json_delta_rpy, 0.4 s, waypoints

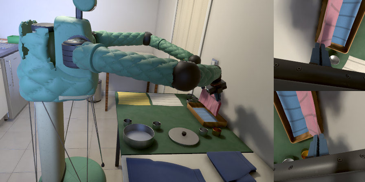R 949 -169 190, 45 14 -88, 89 0 45, 3. L 950 49 190, 45 -14 -88, -89 0 -45, 2. Base. Camera 226 -1238 646, 16 92 -36, 99 -14 9

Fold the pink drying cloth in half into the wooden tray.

{"right": {"position": {"x": 55.2, "y": -2.7, "z": -25.0}, "rotation": {"roll": -0.1, "pitch": -0.7, "yaw": -0.1}, "grip": 0.05}, "left": {"position": {"x": 55.2, "y": -2.7, "z": -25.0}, "rotation": {"roll": -0.1, "pitch": -0.7, "yaw": 0.0}, "grip": 0.00}, "base": {"forward": 0.2, "left": -0.2, "turn_left": 0.0}}
